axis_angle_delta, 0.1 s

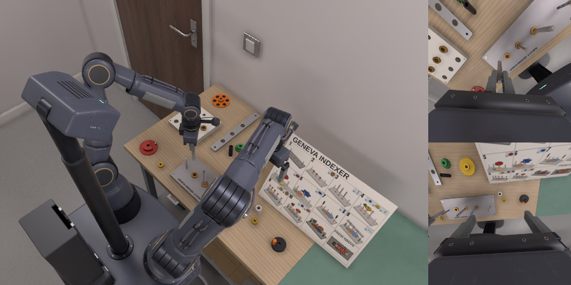R 453 -201 311, 0 0 -100, 0 -100 0, 110. L 399 107 181, 0 1 -100, -76 -65 0, 12. Base. Camera -132 -559 1292, 43 44 -79, 72 -69 0

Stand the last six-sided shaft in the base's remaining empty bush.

right position: 0.0 0.0 0.0
left position: -1.9 -2.1 -2.2; rotation: -0.34 0.59 0.73 0.9; gripper: 0.0
base: 0.0 0.0 0.0
